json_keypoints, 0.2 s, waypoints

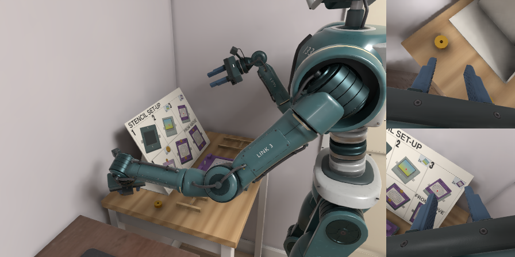R 502 -249 322, 87 27 -41, 47 -71 53, 46. L 627 228 60, 36 -46 -81, -79 -61 0, 46. Base. Camera 81 861 674, 38 -81 -44, -91 -40 -4
{"right": {"points": [397.0, -281.5, 371.2, 486.1, -225.4, 305.0, 516.9, -271.9, 339.4]}, "left": {"points": [584.3, 283.0, 157.7, 600.9, 207.5, 60.2, 653.4, 247.8, 60.3]}, "base": [0.0, 0.0, 0.000]}

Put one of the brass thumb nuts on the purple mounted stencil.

{"right": {"points": [398.6, -281.5, 370.6, 487.5, -225.3, 304.1, 518.4, -271.8, 338.5]}, "left": {"points": [585.4, 283.1, 156.6, 601.7, 207.6, 59.0, 654.2, 248.0, 59.1]}, "base": [32.3, 0.0, 0.000]}
